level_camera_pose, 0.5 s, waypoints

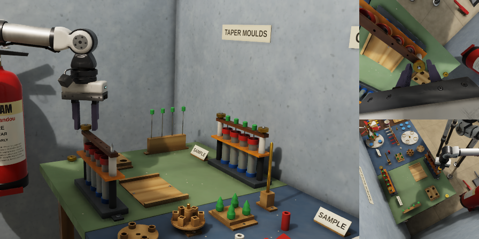R -246 265 1039, 0 100 1, -99 0 12, 38. Base. Camera 1237, 1 23 97, 100 -3 0
R438566510500600501401500512038 B500500500

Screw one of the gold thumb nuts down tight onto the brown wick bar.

R439566510500600500448500415038
